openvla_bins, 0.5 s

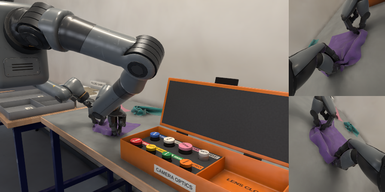R -129 164 1039, 1 97 23, 26 -22 94, 0, tips 17 41 122, 24 54 125, 6 51 124, -14 43 57. L -234 138 1163, 3 98 22, -98 7 -20, 0, tips 17 -40 122, 24 -56 124, 6 -54 124, -14 -43 56. Camera 397, 0 -98 -21

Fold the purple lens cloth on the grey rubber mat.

127 129 125 128 128 128 84 126 96 134 131 155 132 128 156 132 128 127 133 124 128 127 128 128 128 123 126 165 134 131 98 132 128 98 132 128 129 133
